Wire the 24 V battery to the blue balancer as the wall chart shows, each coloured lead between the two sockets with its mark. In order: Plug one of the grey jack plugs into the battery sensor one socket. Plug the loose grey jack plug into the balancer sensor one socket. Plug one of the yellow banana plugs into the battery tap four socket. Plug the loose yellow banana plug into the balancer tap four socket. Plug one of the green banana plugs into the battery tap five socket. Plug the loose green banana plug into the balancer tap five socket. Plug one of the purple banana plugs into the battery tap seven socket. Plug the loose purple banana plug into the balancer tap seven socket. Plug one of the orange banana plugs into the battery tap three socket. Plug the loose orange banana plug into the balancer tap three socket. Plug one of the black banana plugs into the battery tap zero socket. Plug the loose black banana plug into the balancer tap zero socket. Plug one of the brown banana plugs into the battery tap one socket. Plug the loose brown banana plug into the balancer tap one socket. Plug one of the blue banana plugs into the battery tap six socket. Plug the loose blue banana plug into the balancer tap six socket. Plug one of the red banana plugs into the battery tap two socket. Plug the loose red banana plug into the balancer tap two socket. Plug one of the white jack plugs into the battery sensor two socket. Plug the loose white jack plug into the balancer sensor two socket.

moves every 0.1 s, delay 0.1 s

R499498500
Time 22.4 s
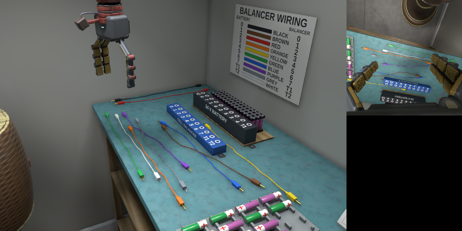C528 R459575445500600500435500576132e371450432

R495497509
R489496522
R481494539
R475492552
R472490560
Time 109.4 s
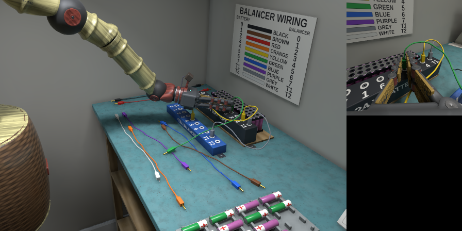C528 R551621502598518490490498400010e423533469

R498514499
R498516499
R501499499500500500500
R500496499500499501500
hold
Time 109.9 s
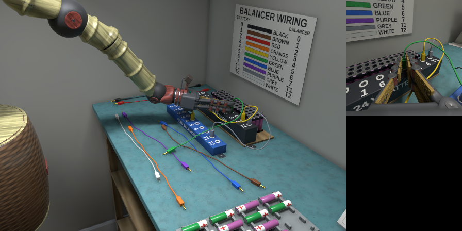C528 R551622502598517490490498401010e424535469

hold
hold
hold
R499495499501500500500
R499495499501500501500
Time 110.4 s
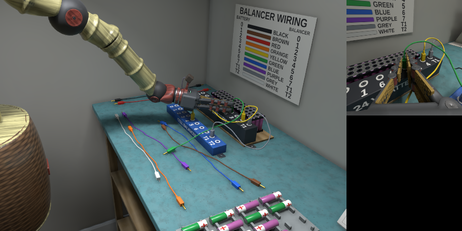C528 R551622502598518491491498400010e423532469

R498494499
hold
hold
R498497498
R498497498500500500500
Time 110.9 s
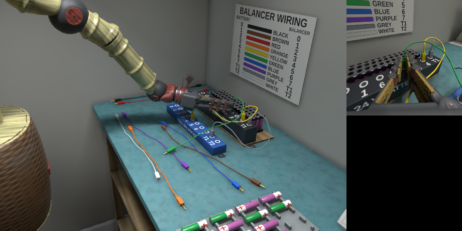C528 R551622502598520491491498400010e423532468

hold
hold
R498497499500500500510
R498497499500500500508
hold
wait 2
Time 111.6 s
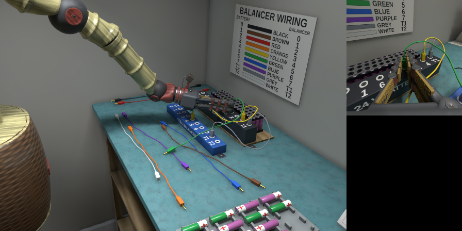C528 R551622502598520491491498400010e423532468

R499500498
R499501498
R490493499500500499500
R477483501501500498521
R470468502501502499500
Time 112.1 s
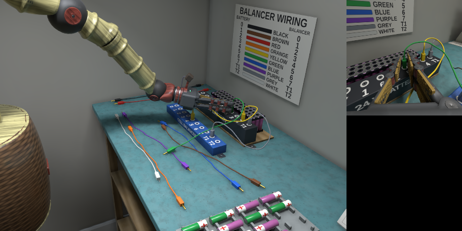C528 R550621502598519491491498400019e422531468

R471457501501506502500
R479459499502513506500
R485471497503520509500
R489483496504525512500
R490488495505527513500
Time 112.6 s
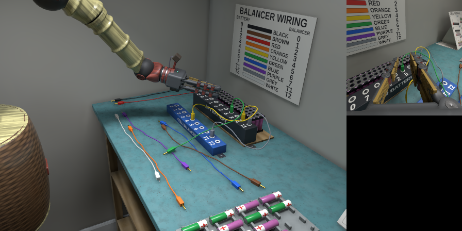C528 R538605503594525476476500403035e414515471

R491489493506529513500
R490491491508530513500
R491493490509531512500
R492494490510531510500
R493496490510531508500
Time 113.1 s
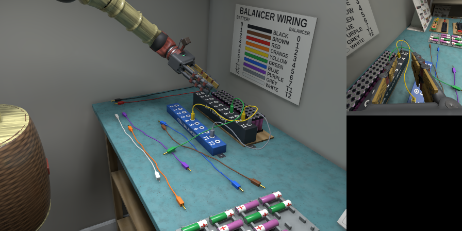C528 R533600500561549438428500430040e423513483

R493497490511532507500
R493497490511532506500
R493497489512532505500
R493497488512531503500
R492497487512532502500
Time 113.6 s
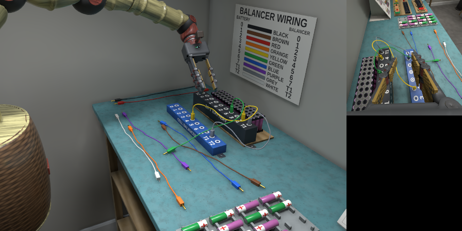C528 R530599496521565427404500473040e436522485

R492498487512532500500
R491499487512532499500
R491499487512531498500
R490498486512531497500
R490498486511532495500
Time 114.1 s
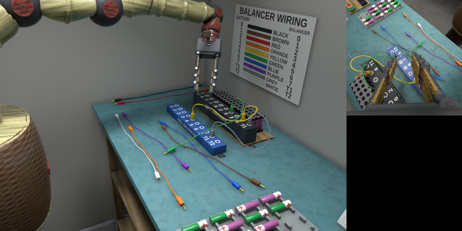C528 R527599491484579442404500527040e448528478

R490498487510532494500
R489499488510531493500
R489498489509531492500
R489498489508531491500
R489499489508531490500
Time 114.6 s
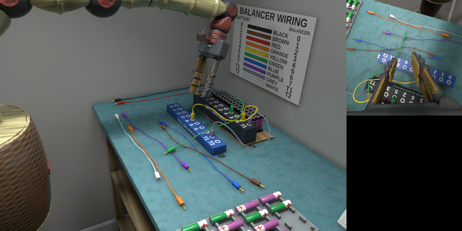C528 R522599486469590470432501574040e448518464

R489499490507531490500
R488498491505531489500
R488498492503531489500
R488498493502531489500
R489499493501531489500
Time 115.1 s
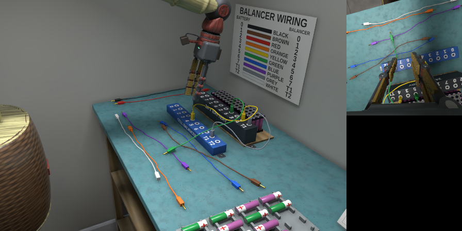C528 R517599481478597495482501598040e436502452

R489500493500531488500
R490499493498531489500
R490499494497531490500
R491499495496531491500
R491500495495531492500
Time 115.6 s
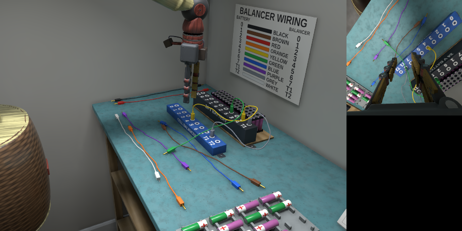C528 R511600478498600500542500591040e419491446

R491499495495532493500
R492500494495532494500
R493499493495533496500
R493500493496533497500
R493500493496533498500
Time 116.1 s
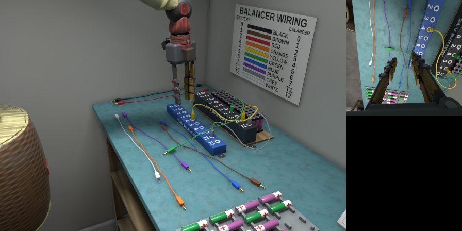C528 R508601475506599490581500559040e414489447

R493500492497533499500
R494499491498533499500
R495499490498533500500
R494499490499533500500
R494500490500533500500
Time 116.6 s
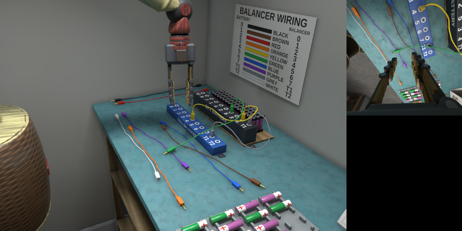C528 R505601472500599483600500504040e415489448

R493501488500533500500
R492501487500533500500
R491501485500533500500
R489502483500533500500
R486504481500531500500
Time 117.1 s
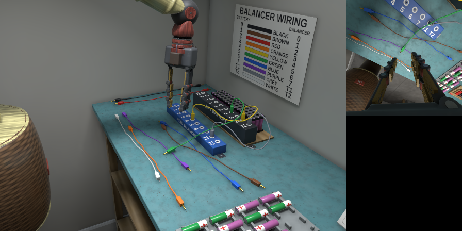C528 R502602466491598485585500448040e417490445

R483507480500527500500
R483509481500519500500
R485510483500510500500
R490508489500504500500
hold
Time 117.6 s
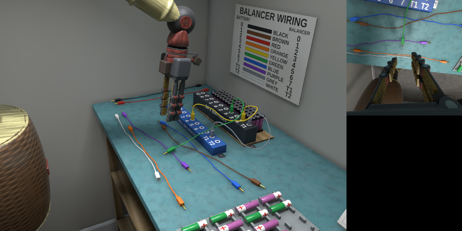C528 R494607456485598490557500418040e414488440

hold
R499498500
R499499500500500500485
R501508503
R506521507501501498500
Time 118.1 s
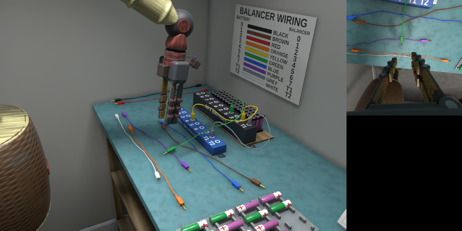C528 R494608456485598490556500417040e415489440

R510537511502503496500
R514548514504506493500
R511554511505506492500
R507553507504505493500
R502541503
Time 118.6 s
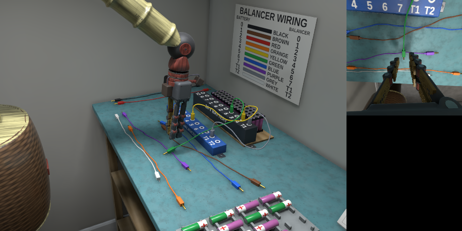C528 R500630462493600496550500414025e423500443

R499527500
R500513499501500498500
R499506499
R499502500
R499502500
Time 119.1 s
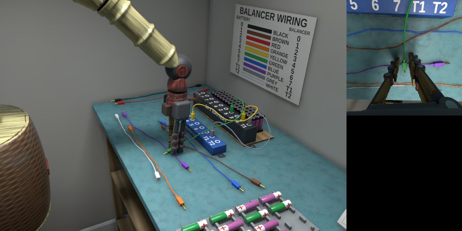C528 R500641462495600497549500413025e425504443

hold
R499501500500500500475
hold
hold
hold
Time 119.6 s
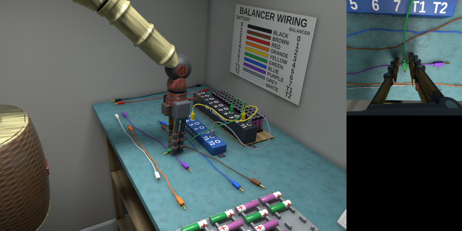C528 R500641462495600497549499413025e425504443

hold
hold
R498501500
hold
hold
